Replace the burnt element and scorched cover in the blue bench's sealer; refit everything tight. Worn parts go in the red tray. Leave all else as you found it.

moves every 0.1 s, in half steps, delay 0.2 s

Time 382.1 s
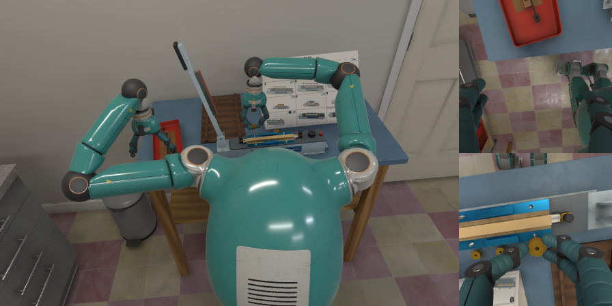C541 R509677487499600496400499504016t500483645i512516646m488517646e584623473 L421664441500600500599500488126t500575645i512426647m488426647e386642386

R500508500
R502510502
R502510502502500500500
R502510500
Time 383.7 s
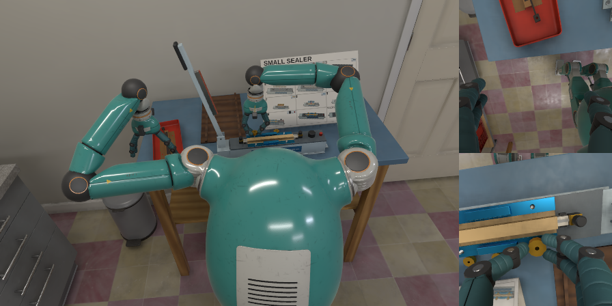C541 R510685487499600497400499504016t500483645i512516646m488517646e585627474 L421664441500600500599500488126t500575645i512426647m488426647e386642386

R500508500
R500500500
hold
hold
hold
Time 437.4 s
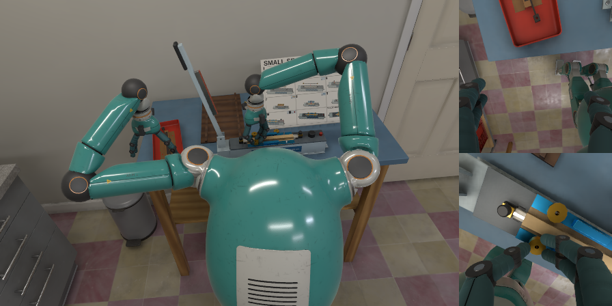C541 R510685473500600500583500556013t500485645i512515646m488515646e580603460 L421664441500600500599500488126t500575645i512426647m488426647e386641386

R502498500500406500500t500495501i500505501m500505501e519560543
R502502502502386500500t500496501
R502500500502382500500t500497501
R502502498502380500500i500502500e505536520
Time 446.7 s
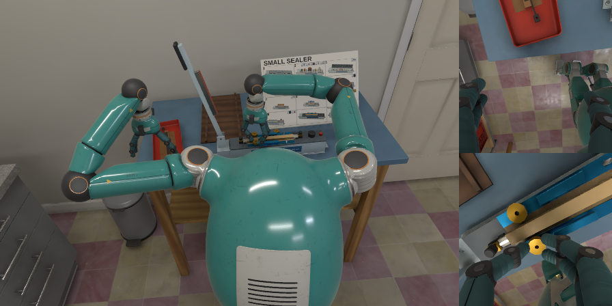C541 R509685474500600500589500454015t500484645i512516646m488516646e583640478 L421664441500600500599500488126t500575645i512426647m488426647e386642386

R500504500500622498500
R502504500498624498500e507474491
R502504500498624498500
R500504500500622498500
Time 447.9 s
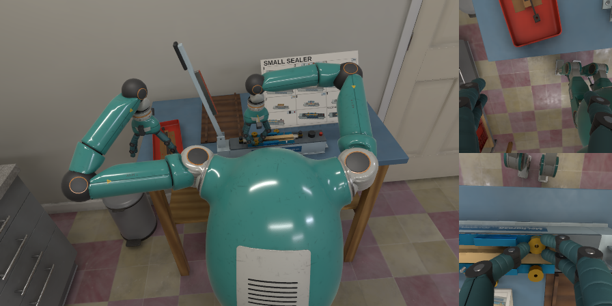C541 R510685474500600500400500499013t500484645i512514646m488515646e585622472 L421664441500600500599500488126t500575645i512426647m488426647e386642386

R498502500500622500500
R498502500500622500500e495464480
R498502500498622500500
R498504500498622500500e488464477
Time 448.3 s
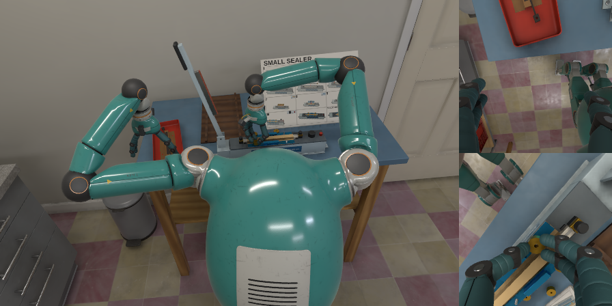C541 R510685474501600500428501570012t500484645i512514646m488514646e584615468 L421664441500600500599500488126t500575645i512426647m488426647e386642386

R498504500498622498500i500500501m500497499
R498502502498620498500e484462473
R498502502498620500500i500499500
R498504502500614500500
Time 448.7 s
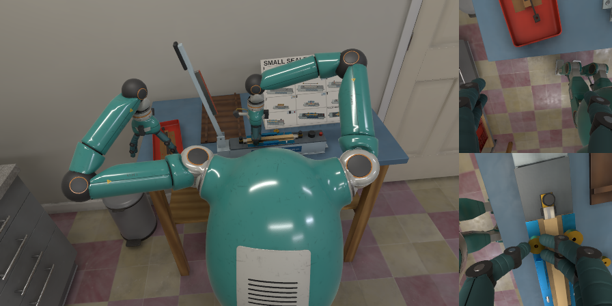C541 R510685473500600500520500598011t500485645i512513646m488514646e582608463 L421664441500600500599500488126t500575645i512426647m488426647e386642386

R498504500500572498500
R500504500500526498500
R500504500500506500500
Rm500496499
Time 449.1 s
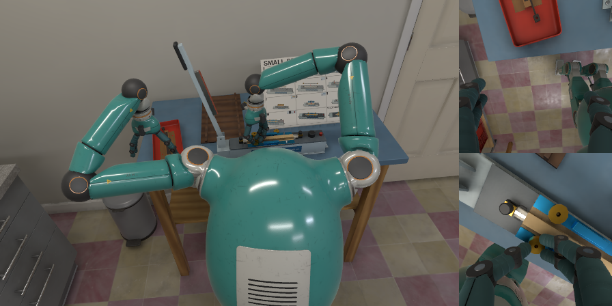C541 R510685474500600500579500561010t500486644i512513646m488514646e579602459 L421664441500600500599500488126t500575645i512426647m488426647e386642386

hold
R500502500t500502500m500497499
R500496500t500501500m500499500
R500492500500492500500t500499500i500501500m500501500e507510508
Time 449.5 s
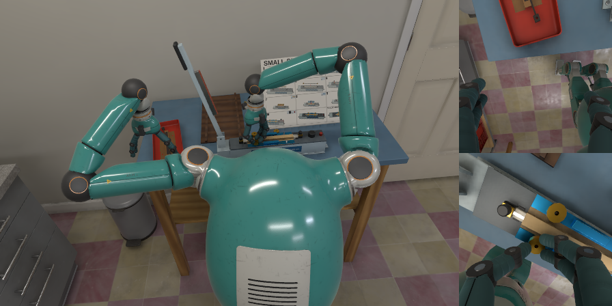C541 R510685474500600500582500557010t500486644i512513646m488514646e579601458 L421664441500600500599500488126t500575645i512426647m488426647e386642386

R500494500500450500500t500497500i500503500m500503500e523554543
R502498500500406500500t500496500i500505500m500505500e528580558
R504500502500388502500t500496500
R502500500502382502500t500497501i500503501
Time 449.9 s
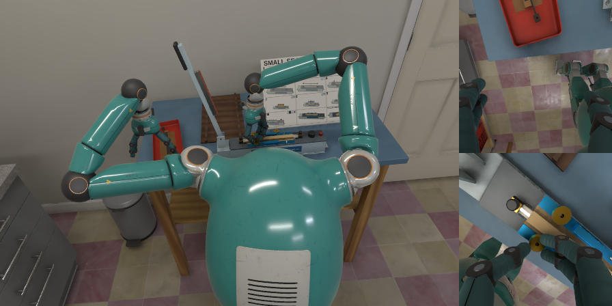C541 R510684473501600500572500569012t500485644i512514646m488514646e582606462 L421664441500600500599500488126t500575645i512426647m488426647e386642386

R500500500502380502500i500502501m500502501e505534520
R500500500502380500500t500501501i500499501m500499501
R500500500502382500500t500502499i500498499m500498499
R502502500500382500500t500501500i500498500m500498500e501530514
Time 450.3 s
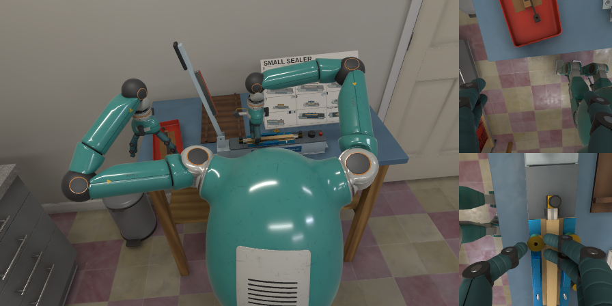C541 R510683474500600500483500599020t500481645i512518647m488518647e585618469 L421664441500600500599500488126t500575645i512426647m488426647e386642386

R502502502500382502500
R500500500500380502500
R500500500502380500500e497528512
R500500502502380500500
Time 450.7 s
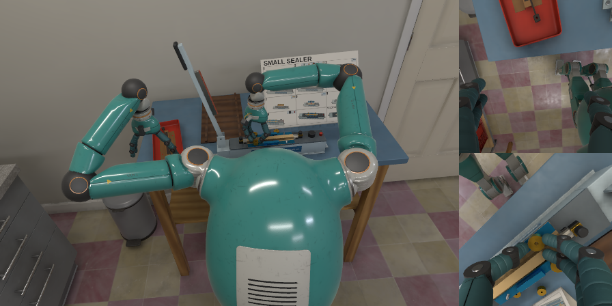C541 R510684474500600500413500549017t500482645i512517647m488517647e586625473 L421664441500600500599500488126t500575645i512426647m488426647e386642386

R498500502500380502500e497522508
R500502502500380502500
R500500502500382502500
R498500500500382500500e495524508
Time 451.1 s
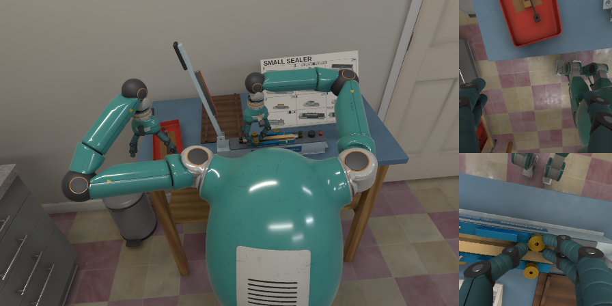C541 R510684474500600500407500463017t500482645i512516647m488517647e585631475 L421664441500600500599500488126t500575645i512426647m488426647e386642386

R498500500502380500500
R498500500502380502500
R498502500500380502500e494524506
R498502500500382502500e498500500
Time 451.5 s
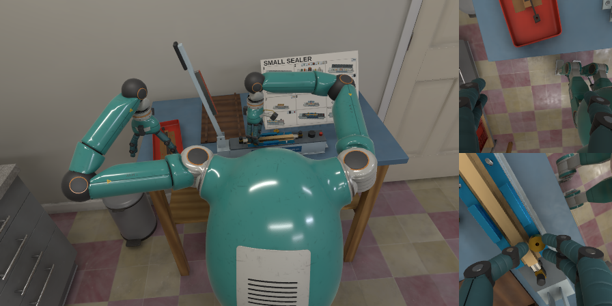C541 R510683474500600500471500404017t500482645i512516647m488517647e584636477 L421664441500600500599500488126t500575645i512426647m488426647e386642386

R498500500500382502500e498492498
R500498500502382502500
R500500498502380502500
R500502498500388502500m500499500e494520504
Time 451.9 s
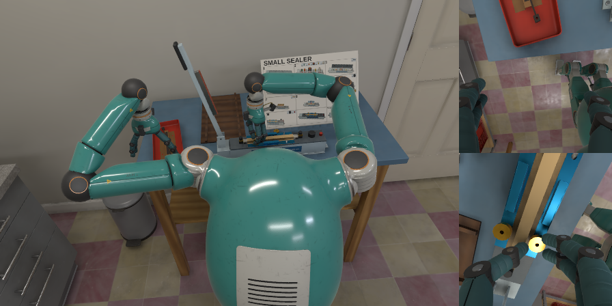C541 R509683474500600500555499417017t500482645i512516647m488517647e583638478 L421664441500600500599500488126t500575645i512426647m488426647e386642386

R498508500500430500500t500503499i500497499m500497499
R498512500500474500500t500503500i500496500m500496500
R500510500t500502500i500498500m500498500
Rt500504499i500497499m500496499
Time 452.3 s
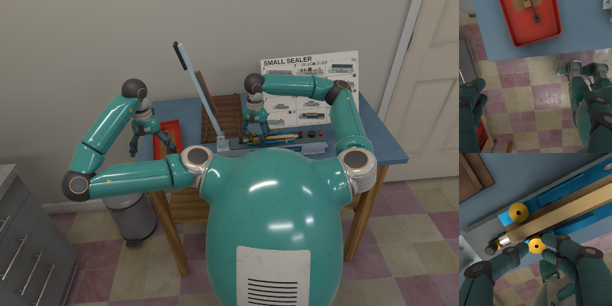C541 R509684474500600500594500466015t500483645i512515646m488515646e582642479 L421664441500600500599500488126t500575645i512426647m488426647e386642386

hold
R500506500500510500500t500505498i500496499m500495499
R500506500500550498500
R500506502500594498500
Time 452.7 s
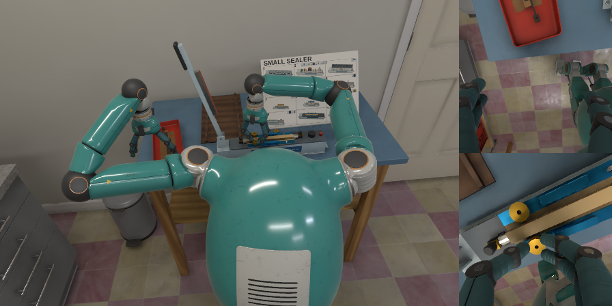C541 R509685474500600500594500467013t500484645i512514646m488514646e582643479 L421664441500600500599500488126t500575645i512426647m488426647e386642386

R500506502500616498500e510480495
R502506500500622498500
R502506500498624498500
R500504502498622500500e508478493
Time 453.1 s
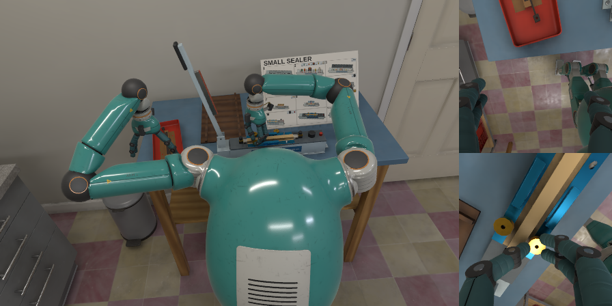C541 R509685474500600500562500422012t500484645i512514646m488515647e583640478 L421664441500600500599500488126t500575645i512426647m488426647e386641386

R500504502500622498500
R500504500500622498500
R500504500500622498500e505474492
R502504502500622498500
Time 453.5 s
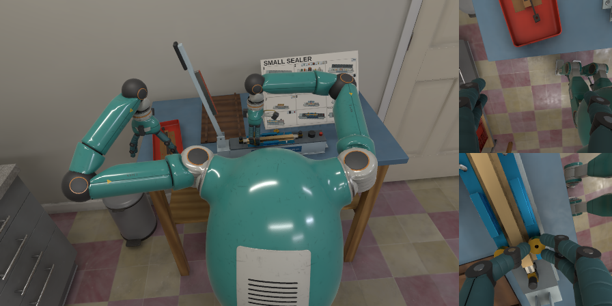C541 R510685474501600500467500405012t500485645i512514646m488514647e584635477 L421664441500600500599500488126t500575645i512426647m488426647e386642386

R500504500500624500500e505472490
R500504500498622500500
R502504502498622498500e503470488
R500504502498624498500
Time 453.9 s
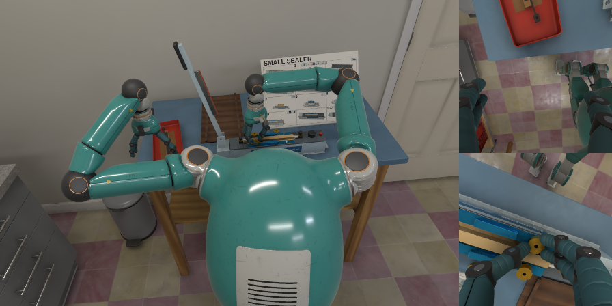C541 R510685474500600500406500466011t500485645i512513646m488514647e585629475 L421664441500600500599500488126t500575645i512426647m488426647e386642386

R500504500500624498500e501468486
R500504500500622498500
R500504500498622498500e499466484
R500504500498622500500
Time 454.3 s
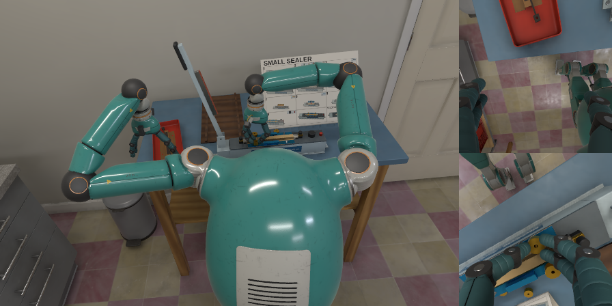C541 R510685474500600500414500552011t500485644i512513646m488513647e585623472 L421664441500600500599500488126t500575645i512426647m488426647e386642386

R500504500500622500500
R500504500500622498500e495462478
R500504500498624498500
R500504500498622500500
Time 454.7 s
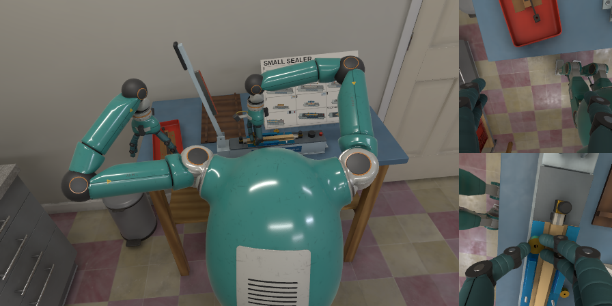C541 R510685473500600500486500599011t500485644i512513646m488513646e584616469 L421664441500600500599500488126t500575645i512426647m488426647e386642386

R500504500498622500500e490466477
R500504500498614498500
R500504500500572498500
R500504500500528500500
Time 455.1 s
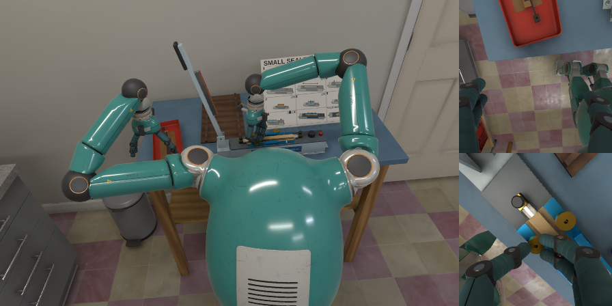C541 R510685474500600500568500573010t500485644i512513646m488513646e583608464 L421664441500600500599500488126t500575645i512426647m488426647e386642386

hold
hold
R500496500i500498499m500497499
R500492500500494500500t500499500i500501499m500501499e507510508
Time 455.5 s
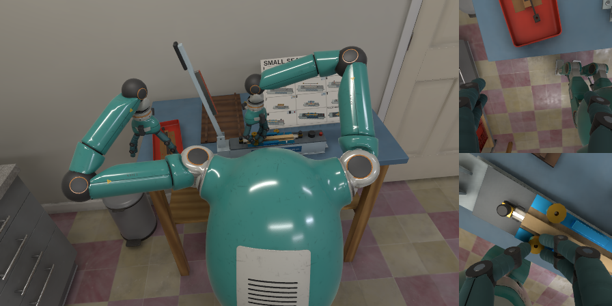C541 R510685474500600500582500558010t500485644i512513646m488513646e581606462 L421664441500600500599500488126t500575645i512426647m488426647e386642386

R500494500500452500500t500495501i500505500m500505500e511528521
R502498500500408500500t500493502i500506501m500507501
R502500500500386502500m500505501
R500500500502382502500e509536521
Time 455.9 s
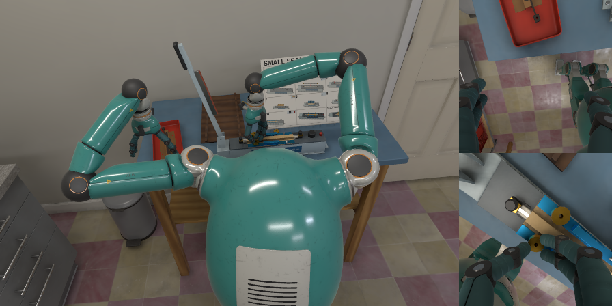C541 R510684474501600500565500576014t500484644i512515646m488515646e583609464 L421664441500600500599500488126t500575645i512426647m488426647e386642386

R500500500502382502500
R502500498502380500500t500501500i500499500m500499500e503530516
R502502500500380500500t500504499i500497499m500497499
R502502502500382500500t500502500i500498500m500498500e503532516
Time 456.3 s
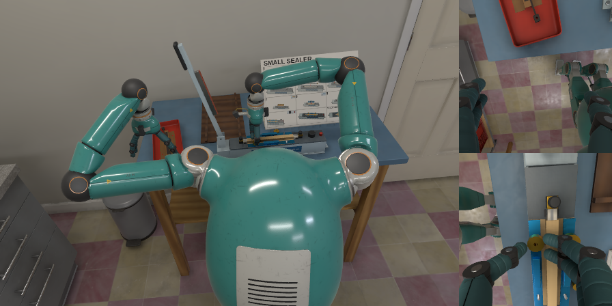C541 R510684474500600500483500599021t500480646i512518647m488518647e585617469 L421664441500600500599500488126t500575645i512426647m488426647e386641386

R500500502500380502500t500504499i500497499m500497499
R500500502502380502500t500500501i500500501m500500501e501528512
R500502500502380502500t500499500
R500500500500382500500i500501500m500501500
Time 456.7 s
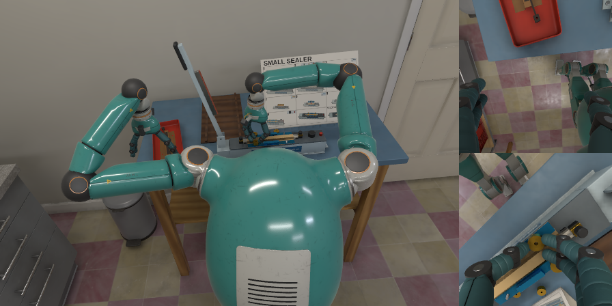C541 R510684474500600500413500549014t500484645i512515646m488516646e585624473 L421664441500600500599500488126t500575645i512426647m488426647e386642386

R500500502500380500500e497524510
R500502502500380502500
R498500500502380502500
R500502500502380502500e497526508
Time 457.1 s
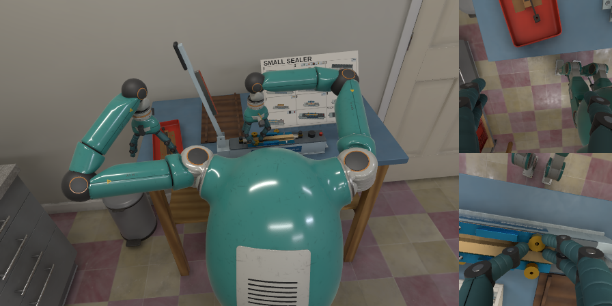C541 R510684474500600500407500463017t500482645i512516646m488516646e585630475 L421664441500600500599500488126t500575645i512426647m488426647e386642386

R498500500500382500500
R498500502500382500500
R498500500500380502500e494522506
R498500500502380502500
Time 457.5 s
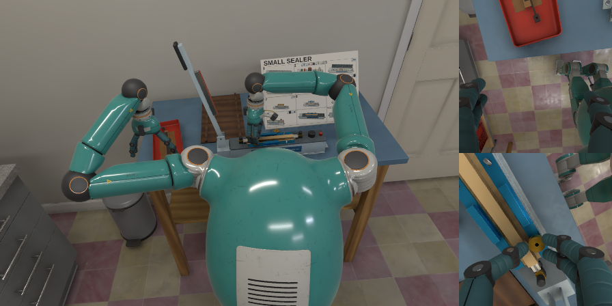C541 R510684474500600500459500409017t500482645i512516646m488517646e584636477 L421664441500600500599500488126t500575645i512426647m488426647e386642386

R498500500502380502500e500500500
R500502500500380502500e502492498
R500500500500382502500
R498502498500390502500
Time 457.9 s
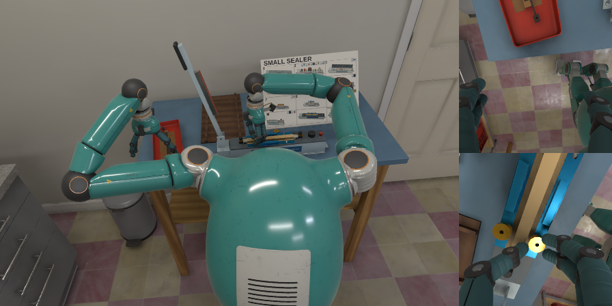C541 R509684474500600500556500417017t500482645i512516646m488517646e583639478 L421664441500600500599500488126t500575645i512426647m488426647e386642386

R498506498500430500500t500503499i500498499m500498499
R500510500502474500500t500503500i500498500m500497500
R500508500t500501500i500499500m500499500
R500506500500500500500t500503499i500497500m500497500
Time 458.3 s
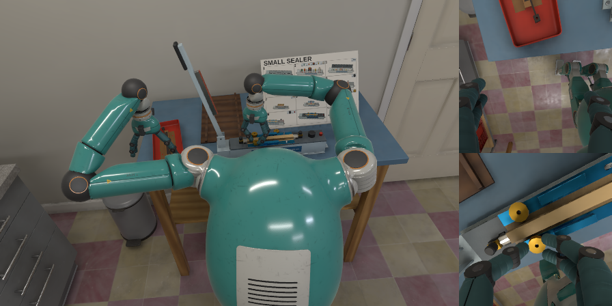C541 R509684474500600500594499466015t500483645i512516646m488516646e582642479 L421664441500600500599500488126t500575645i512426647m488426647e386642386

Rm500498499
R500506500500510500500t500504498i500497499m500497499
R502504500500550500500t500504499e504490500
R502504502498594498500
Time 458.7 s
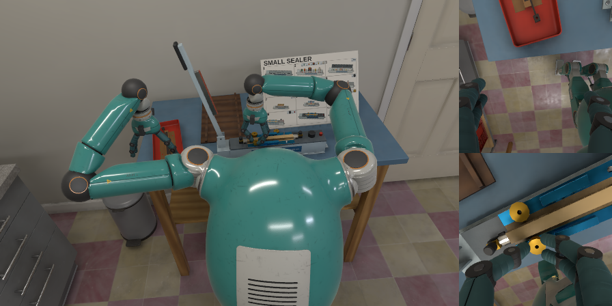C541 R509685474500600500594500467013t500484645i512515646m488515646e582643479 L421664441500600500599500488126t500575645i512426647m488426647e386641386

R500504500498618498500e506474494
R500504500500622498500
R502504500500622498500
R502504500498622498500
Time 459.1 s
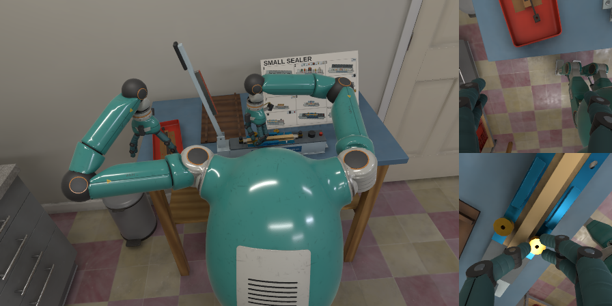C541 R509685474500600500562500422012t500485644i512514646m488515646e583639478 L421664441500600500599500488126t500575645i512426647m488426647e386641386

R502504500498622498500e505474492
R502504500500622498500
R500504500500624498500
R500504500498622500500e505472490
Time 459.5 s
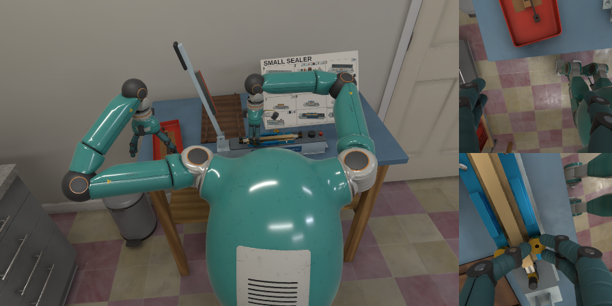C541 R510685474501600500478500402010t500486644i512513645m488514646e584634477 L421664441500600500599500488126t500575645i512426647m488426647e386642386

R500504500498622500500
R500504500500622498500
R500504500500622498500e501470488
R500504500500622500500
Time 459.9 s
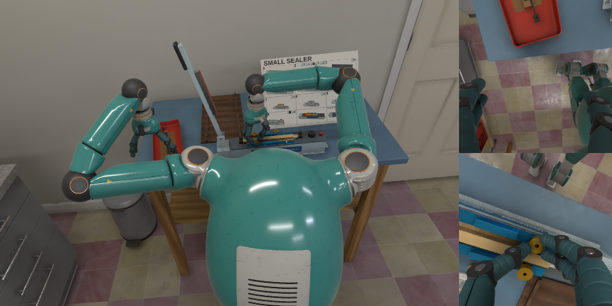C541 R510685474500600500406500466010t500486644i512513645m488514646e585628474 L421664441500600500599500488126t500575645i512426647m488426647e386642386

R500504500498624500500
R500504500498622498500e497466484
R498504500498622498500
R498502500500622498500
